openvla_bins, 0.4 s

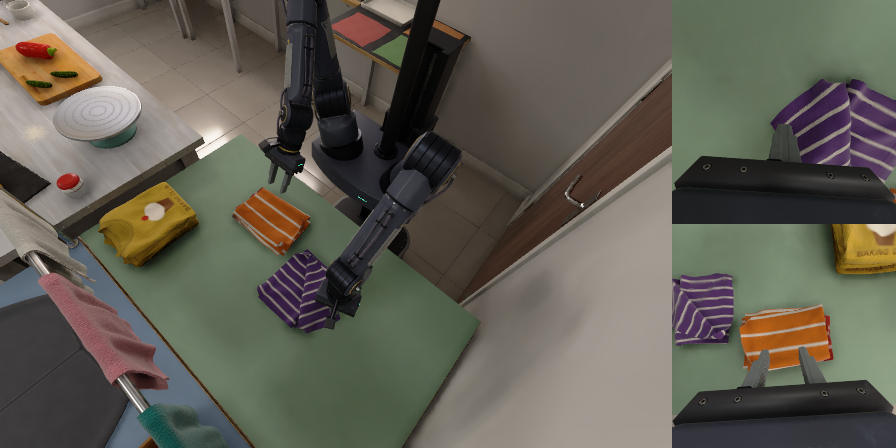R -178 -121 972, -34 73 59, -75 -59 29, 41. L -5 250 910, -11 59 80, -92 -36 14, 0. Base. Camera 1747, 7 -51 -86

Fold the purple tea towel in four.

128 128 128 128 128 128 95 130 131 130 138 128 129 37 128 128 128
